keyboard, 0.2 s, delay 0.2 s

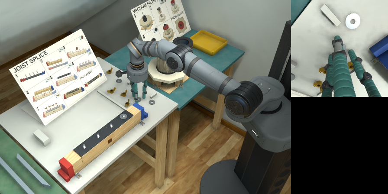R -45 1089 1149, 0 100 0, 74 0 -67, 44. Base. Camera 1107, -1 69 73, 100 1 0

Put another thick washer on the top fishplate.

> s1 x25
